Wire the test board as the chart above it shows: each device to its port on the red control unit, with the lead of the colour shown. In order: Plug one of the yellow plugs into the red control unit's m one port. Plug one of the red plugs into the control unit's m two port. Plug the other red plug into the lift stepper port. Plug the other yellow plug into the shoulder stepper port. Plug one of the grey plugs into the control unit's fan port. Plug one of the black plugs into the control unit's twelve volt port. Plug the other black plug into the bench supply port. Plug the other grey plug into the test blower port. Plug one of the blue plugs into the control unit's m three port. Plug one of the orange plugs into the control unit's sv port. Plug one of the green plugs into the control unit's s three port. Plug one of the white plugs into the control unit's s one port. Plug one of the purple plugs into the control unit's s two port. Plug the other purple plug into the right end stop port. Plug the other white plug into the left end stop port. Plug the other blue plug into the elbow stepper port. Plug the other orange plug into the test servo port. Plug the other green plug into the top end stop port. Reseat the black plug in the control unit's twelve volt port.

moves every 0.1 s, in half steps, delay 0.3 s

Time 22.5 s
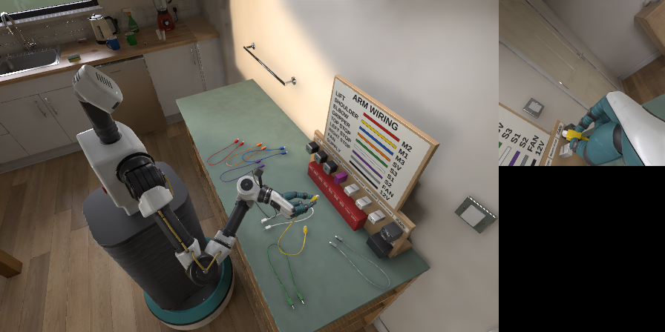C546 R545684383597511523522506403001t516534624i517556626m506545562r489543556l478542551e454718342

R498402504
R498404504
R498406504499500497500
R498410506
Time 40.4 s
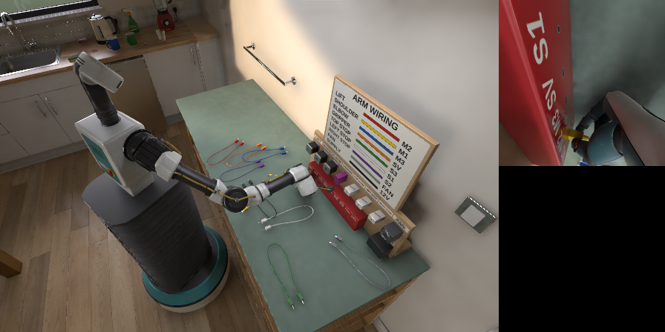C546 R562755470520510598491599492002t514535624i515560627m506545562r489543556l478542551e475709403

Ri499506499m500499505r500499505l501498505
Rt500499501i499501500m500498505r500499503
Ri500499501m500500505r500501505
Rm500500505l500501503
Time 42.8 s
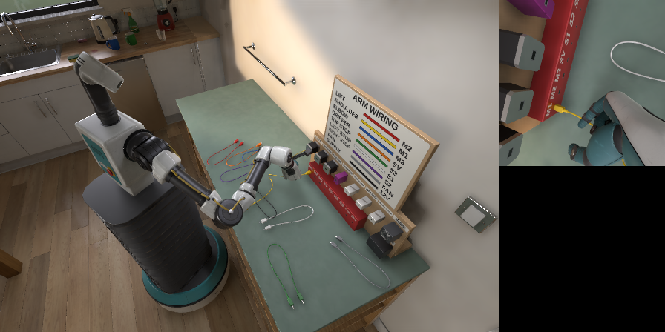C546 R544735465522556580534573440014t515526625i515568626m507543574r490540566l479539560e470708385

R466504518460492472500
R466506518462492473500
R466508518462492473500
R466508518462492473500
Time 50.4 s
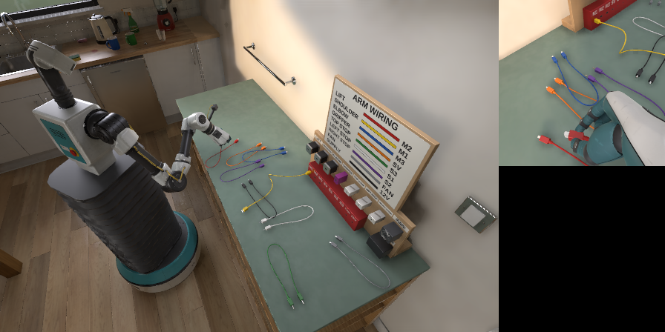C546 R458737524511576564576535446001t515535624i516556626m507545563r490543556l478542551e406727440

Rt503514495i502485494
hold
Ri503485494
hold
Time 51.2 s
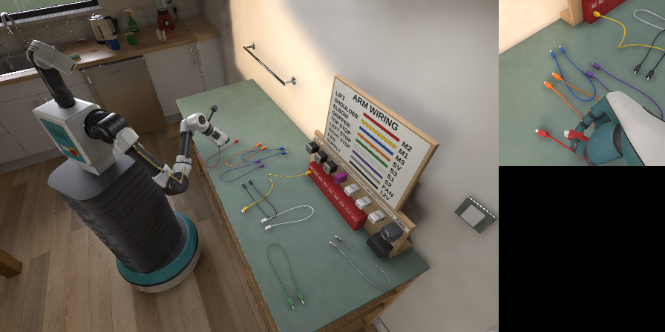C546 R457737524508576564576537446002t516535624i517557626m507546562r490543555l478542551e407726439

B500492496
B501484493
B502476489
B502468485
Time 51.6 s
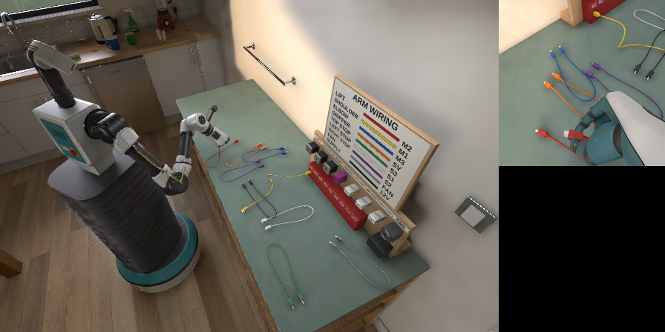C546 R457737523509576564576537446001t516535624i517557626m507546562r490543555l478542551e408726437

B502462482
B502456479
B502453478
B502450477
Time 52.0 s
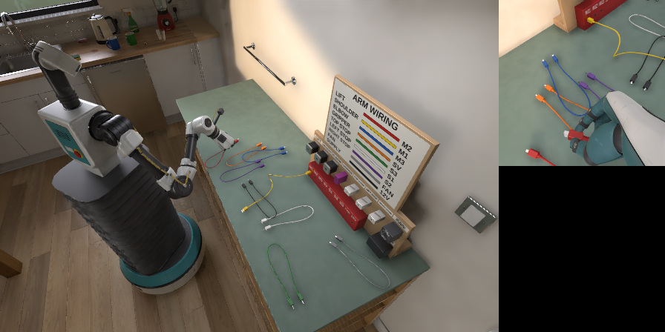C546 R473737511512576564573537443002t516535624i517557626m507546562r490543555l478542551e419725428

B502450476
B502451476
B502453477
B502456479
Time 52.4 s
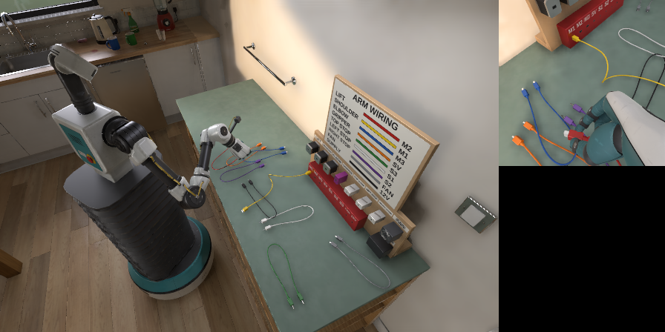C546 R492737494515576563570537438002t516535624i517557626m507546562r490543555l478542551e434726412

B502461482
Rt503515495 B501469485
B501476489
B501484492
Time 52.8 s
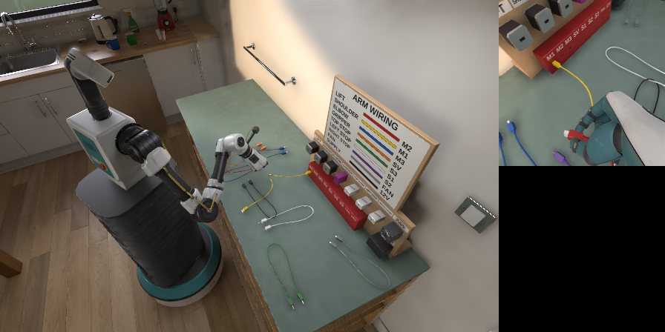C546 R511737474519576562565537434002t516535624i517557626m507546562r490543555l478542551e448726397

B501492496
hold
hold
hold
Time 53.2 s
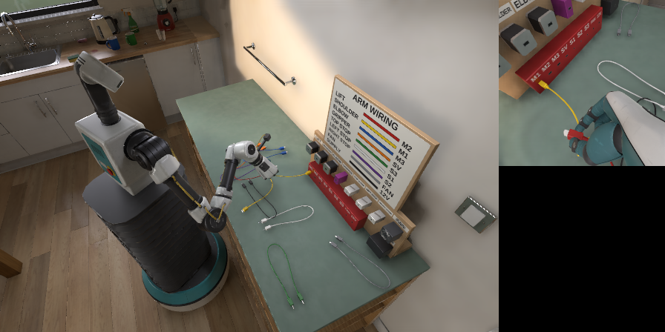C546 R519737463521576561563537432002t518534624i517557626m507546562r490543555l478542551e452727391

hold
R500498500
hold
hold
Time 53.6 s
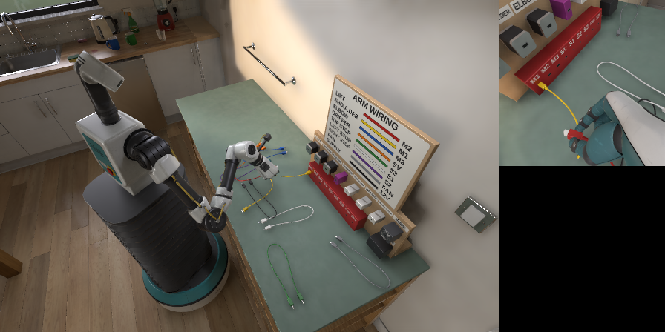C546 R519737464522576561563537432002t518534624i517557626m507546562r490543555l478542551e453726391

R499496502501498503500
R504496502502498505500
R512496498502494510500
R519494497505492515500
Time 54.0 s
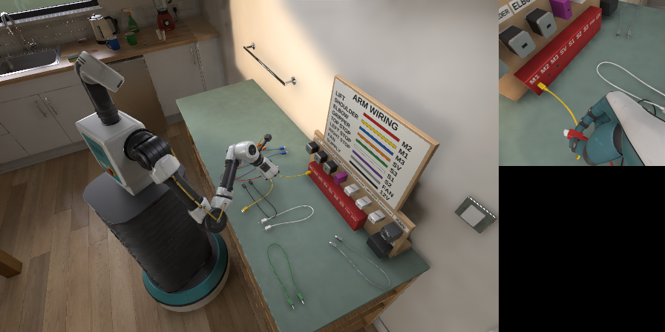C546 R519737464521576561563537432002t518534624i517557626m507546562r490543555l478542551e453725390

R526494494507490520500t501517494i502483493
R529494493509490525500t502520493i503480492m500500501
R534492492513492531500t502523491i504477490
R536492491516494535500t502526489i502474487
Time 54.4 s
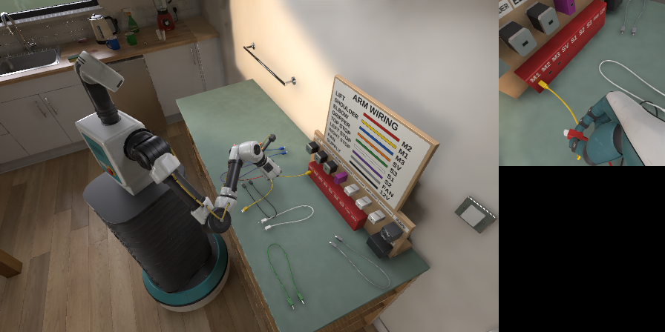C546 R522736463512576564563544436002t518534624i517557626m507546562r490543555l478542551e463712380

R541492489521500537500t504529488i499470484
R547494487525506539500t506530487
R549494486529512540500t506531486i505470484
R547496487533518540500t505530487i505471485
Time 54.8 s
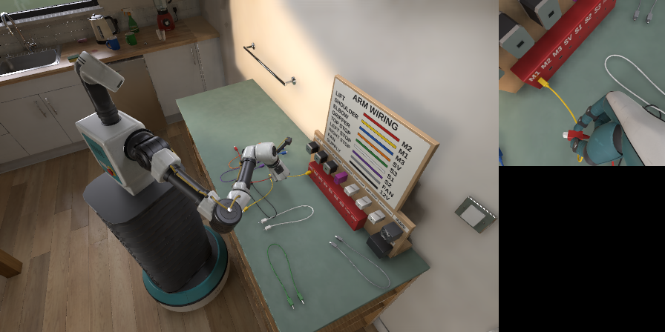C546 R528736461493569572554563444001t516535624i517557626m507546563r490543555l478542551e474685372

R543502486535526536500t504529487
R540506487534532532500t504530486i506470484
R538514488536536528500
R533520488536538524500
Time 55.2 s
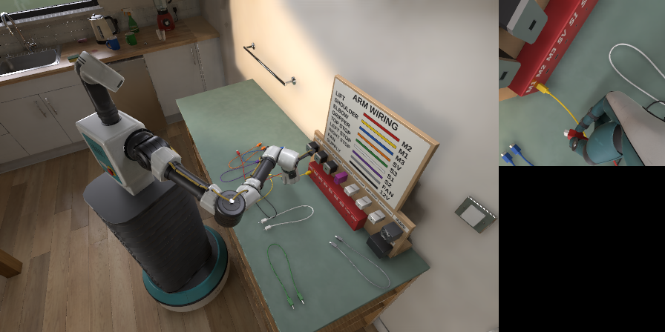C546 R538735459485548586527586457001t518535624i516556626m507546563r490543555l478542551e476684374

R531530487533540520500
R529536488528540516500t501525490i505474488m500500499
R524544495522530509500t499517494i503482493
R522552500515522506500t499514495i503485494
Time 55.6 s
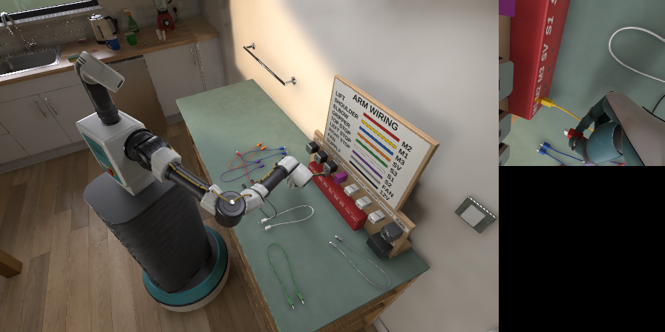C546 R547738456502522598501598478001t519535624i516556626m507546563r490543555l478542551e475686374

R517552505507512503500
R514548508
R510534508
R504518506
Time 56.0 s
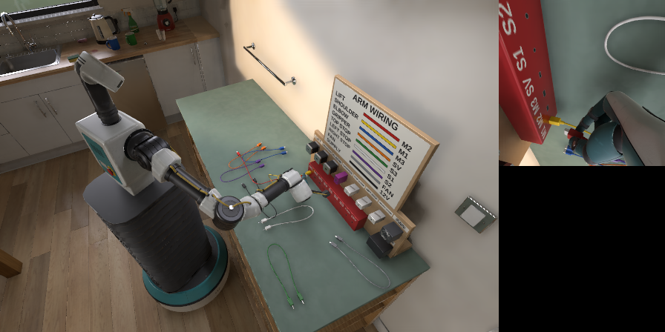C546 R554749455521508597491599494001t518535624i517557626m507546562r490543555l478542551e472697378

R501504503t499514496
R498500499500502500500
hold
hold
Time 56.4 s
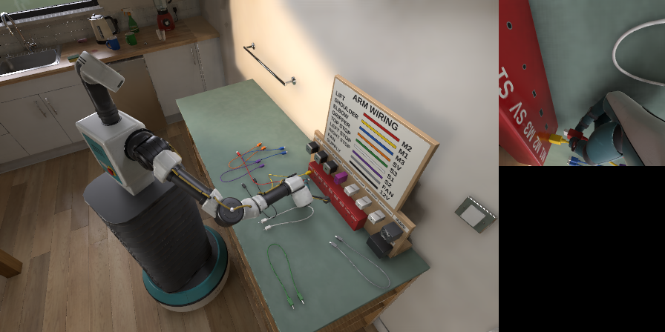C546 R556754457521508597491599494001t518535624i517557626m507546562r490543555l478542551e472703384

hold
Rt502515495
hold
R496494498
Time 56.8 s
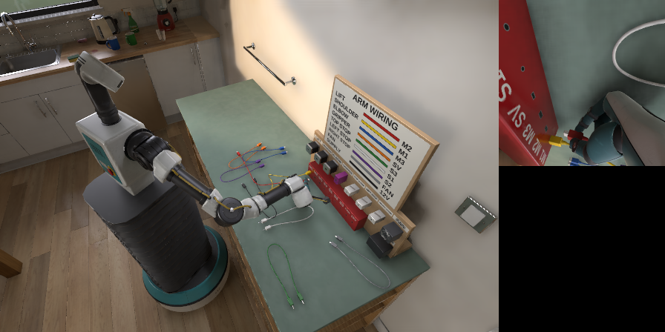C546 R556755456522508597491599494002t516534625i517557626m507546562r490543555l478542551e472703384

hold
R498494499
hold
hold
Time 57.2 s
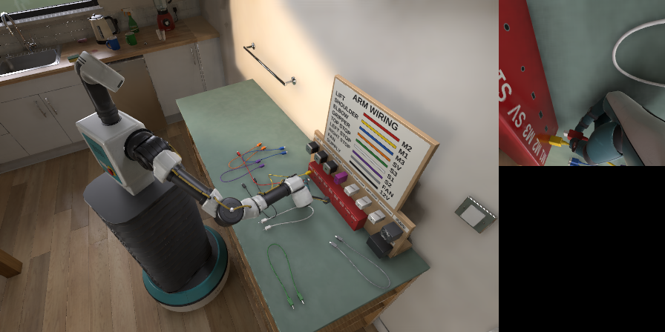C546 R556754456522508597491599494002t517534625i517557626m507546562r490543555l478542551e472703383

hold
R505496504
R514498508501498498500
R522500514
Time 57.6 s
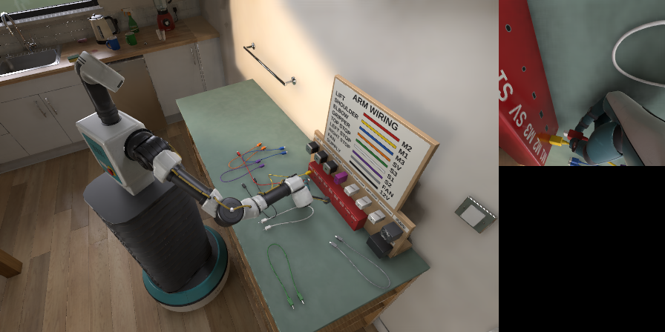C546 R556754456522508597491599494002t517534625i517557626m507546562r490543555l478542551e472703383

R527500518503498499500
R522498516
R515498511
R508496506
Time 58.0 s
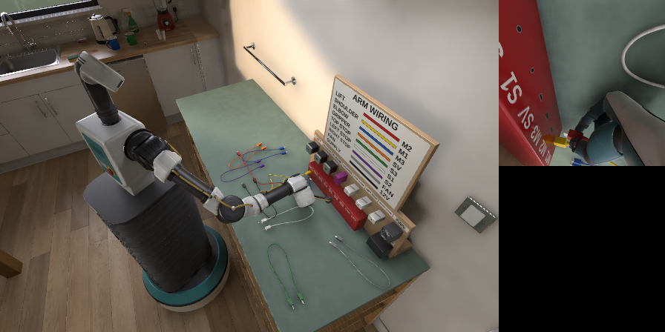C546 R561755458521507598492600495002t517534625i517557626m507546562r490543555l478542551e474706392

R505496504
R503496503
hold
Rt503517494i502484493
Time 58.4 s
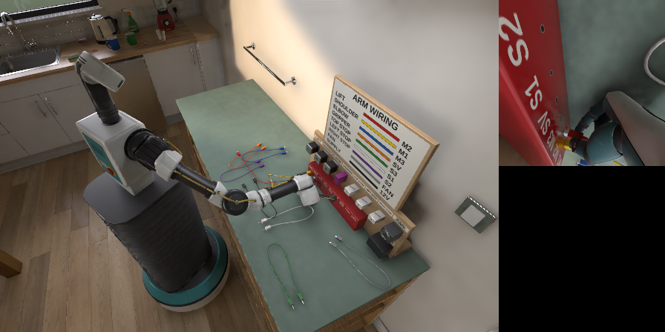C546 R563755460520507598492600495002t517534625i517557626m507546562r490543555l478542551e476706398

R499494502t503520493i502481492m500500501
Rt504523491i503478490
Rt504526490i505476489
Rt505528488i506473487
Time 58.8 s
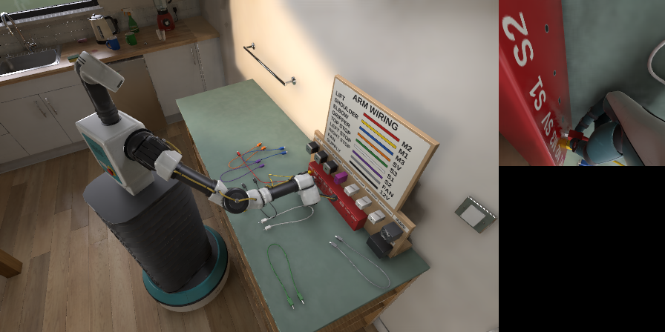C546 R564755460520507598492600495002t516534625i517557625m507546562r490543555l478542551e477706399

R499496502t505531486i506470485
R502494505
R506494507
R508494508
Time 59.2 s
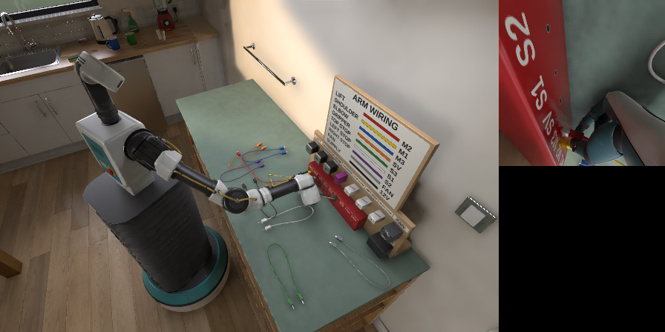C546 R564755460520507598492600495001t516535625i516556625m507546563r490543555l478542551e477706399

R509494510
R509492510
R509492510
R507492509
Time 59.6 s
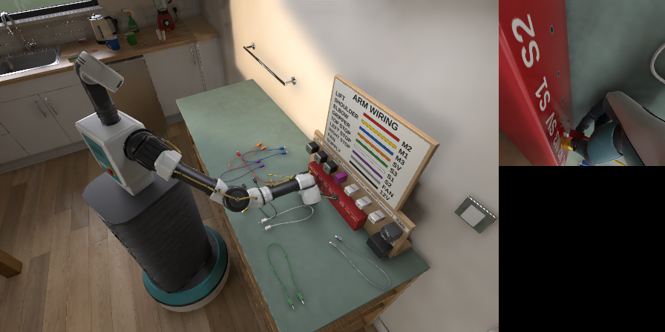C546 R565755460520507598492600495001t515536624i516557626m507546563r490543555l478542551e478705402

R505490509
hold
hold
R501492507t504515495i503483494
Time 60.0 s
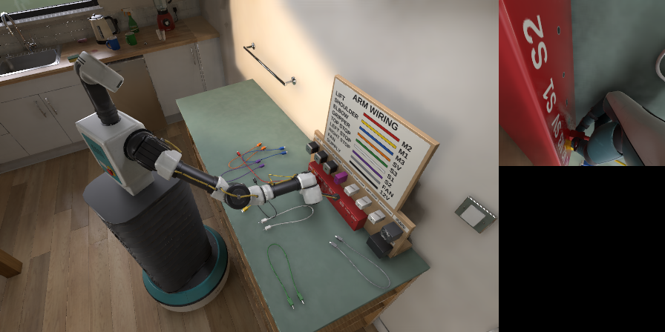C546 R566755461520507598491599495000t515536624i516557626m507546563r490543555l478542551e479705404

R498492506t501500500i500499500
R496492505t500498500i500502500
R496492505t500496500i500504500
Rt500491500i499508499m500500502r500499502l500499501
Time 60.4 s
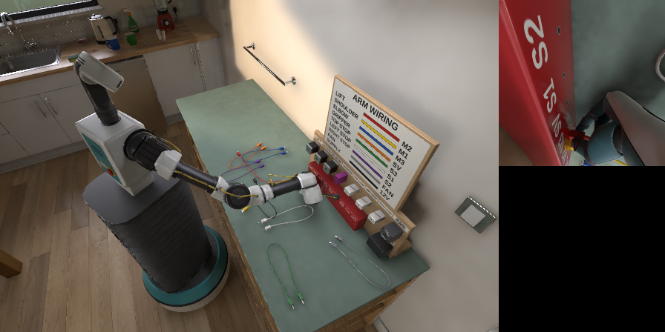C546 R566755461520507598492600495002t515535624i515559626m507546563r490543555l478542551e478705403

Ri499508499m500497504r500498506l501498505
Rt500495500i499505499m500499504r500499504l500499504
Ri500501500m499499507r500499507l501498504
Ri500499500r500499505l500499504
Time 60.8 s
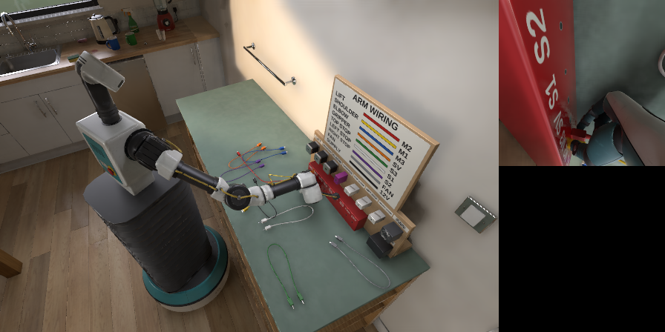C546 R566755462520507598492600495012t514528624i515566626m507545565r490542557l478541552e478705403

Rm499500505l501499504
Rm500500503r500500502
Ri500499500r500500502
Rm500500502l500500501
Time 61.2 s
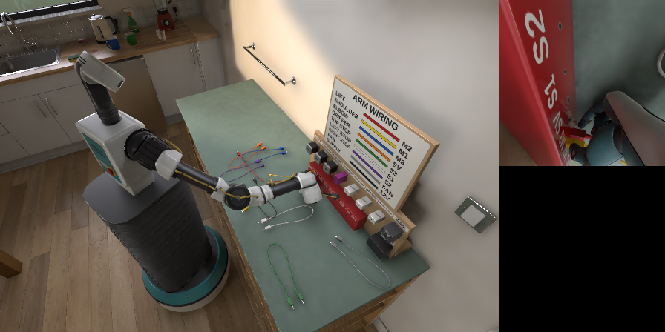C546 R566755461521507598492600495014t514527624i515568626m506544572r490541565l479539558e478705403

R494494500
hold
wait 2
R495496496t501499500i500501500
R493494491
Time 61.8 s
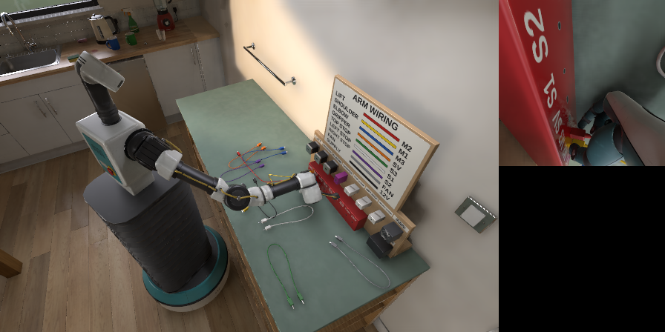C546 R566754461521507598492600495013t514527624i515567626m506543574r490541566l478539559e478705402

R491488479
R489478469
R483456463
R478436465501498498500
R473422476498494495500
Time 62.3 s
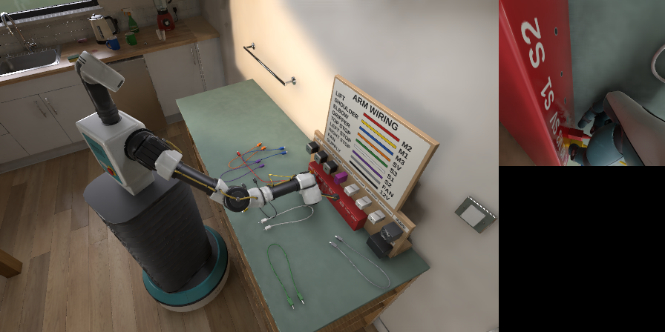C546 R565753458521507598492600495015t515526624i515568626m506543574r490541566l478539559e477704397

R469418491496486490500
R465430511491474481500
R463450526487464475500
R462468538485456468500
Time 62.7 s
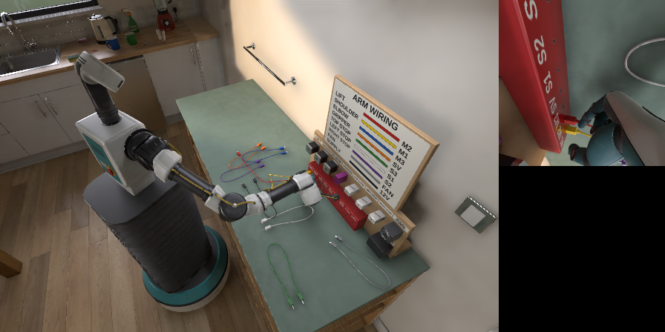C546 R560739453517508598496600493015t515526624i515568626m506543574r490541566l478539559e476693380

R462480543484452465500
R460490544485452463500
R459494546486452461500
R459498546487454460500
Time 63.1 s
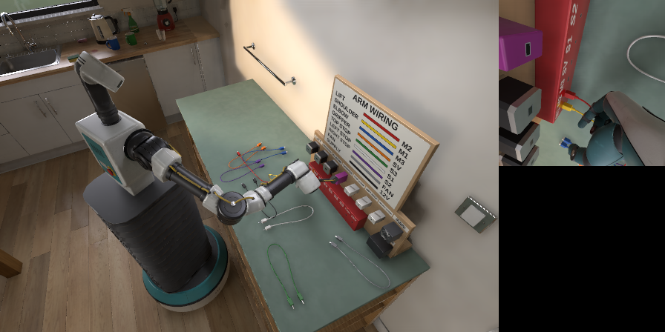C546 R553733458495516599516598485015t515526624i515568626m506543574r490541566l478539559e477691380

R458498548488456460500
R456498547489456459500
R454498548489458459500
R454498548488460456500
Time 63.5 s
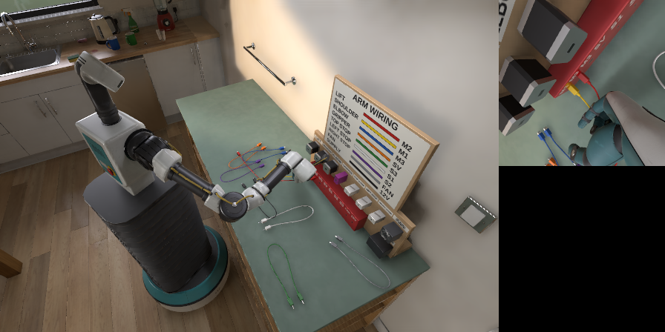C546 R544733467469532590547587486015t515526624i515568626m506543574r490541566l478539559e476698385

R451500549489460454500
R450502551489460454500
R448504552489464454500
R444504555488466451500
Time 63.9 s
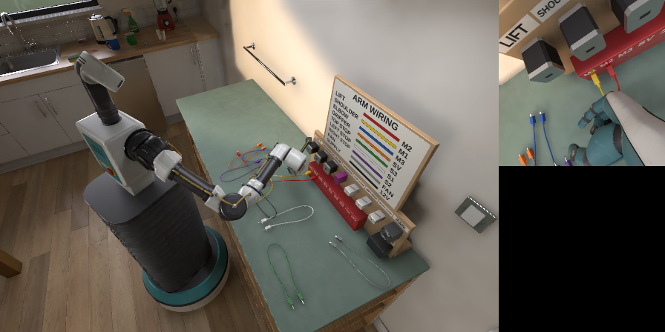C546 R535734477456551574574568497015t515526624i515568626m506543574r490541566l478539559e474706391

R442504556489468450500
R439504557487470449500
R439504557485472448500
R443502554485478453500
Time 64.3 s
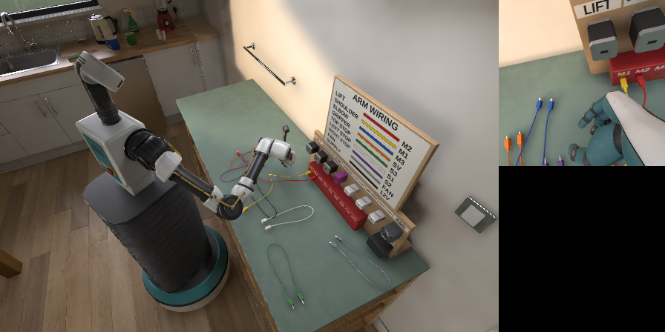C546 R525736487460571557591540514015t515526624i515568626m506543574r490541566l478539559e466719401

R447502547487484458500
R460500533491490470500
R475500518494494482500
R488498508498496490500
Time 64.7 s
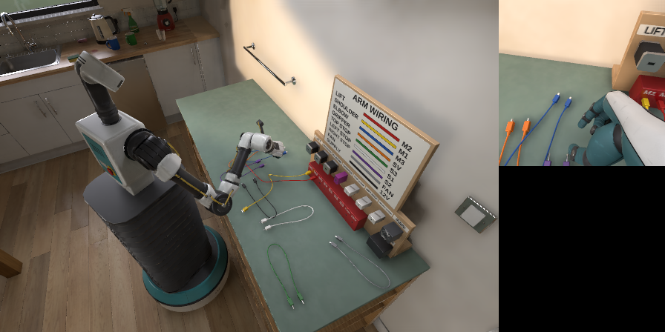C546 R514738498478588543595510528015t515526624i515568626m506543574r490541566l478539559e450733421

hold
R498496499500500500500
hold
R497496501
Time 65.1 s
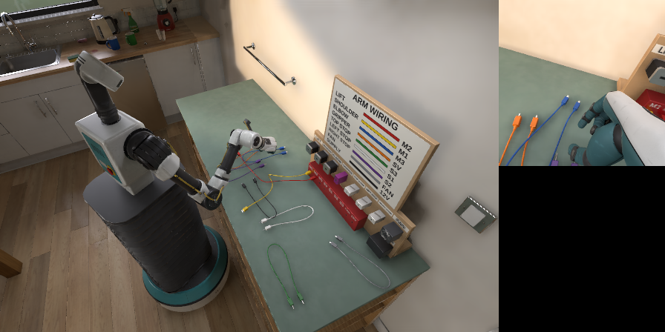C546 R511739502487591539595499532015t515526624i515568626m506543574r490541566l478539559e444736426

hold
hold
R499498502
hold
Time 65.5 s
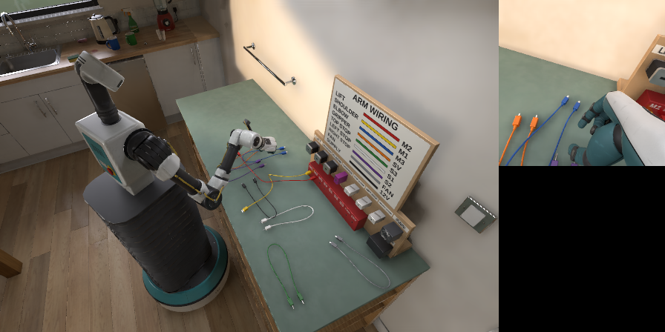C546 R511739502487591538595500532015t515526624i515568626m506543574r490541566l478539559e444736426

hold
hold
B496501503
B486503511
B471506522
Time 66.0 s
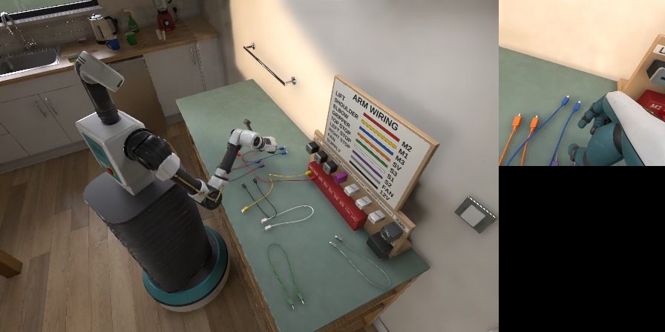C546 R511739502487591538595500532015t515526624i515568626m506543574r490541566l478539559e444735426

B457509532
B448510539
B445510542
B448510540
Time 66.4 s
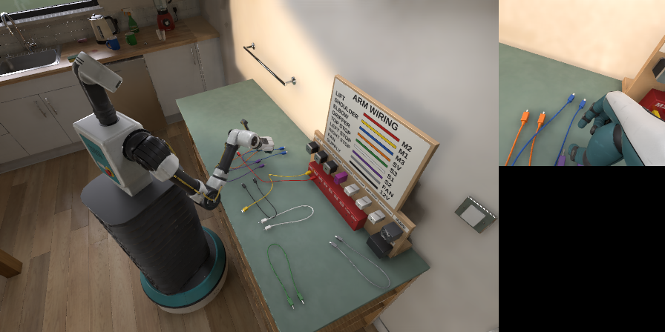C546 R499739504484591538593500538015t515526624i515568626m506543574r490541566l478539559e436736423

B454509536
B465507527
B479504516
hold
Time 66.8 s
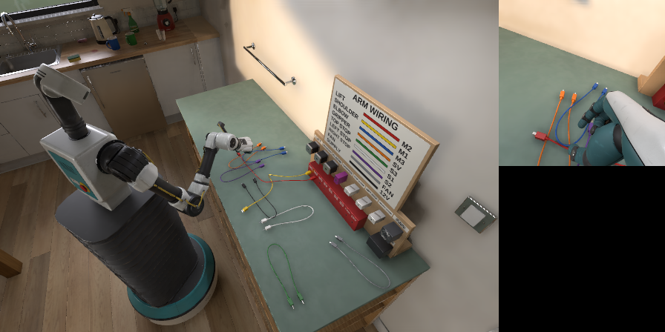C546 R475738502481591536588500547015t515526624i515568626m506543574r490541566l478539559e421735416

hold
hold
hold
hold
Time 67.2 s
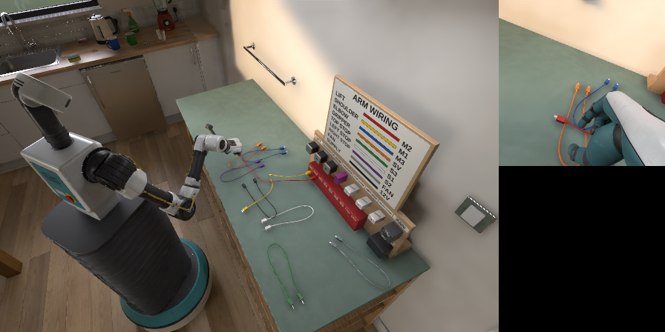C546 R467739501480591535586500551015t515526624i515568626m506543574r490541566l478539559e418735414

hold
hold
hold
hold
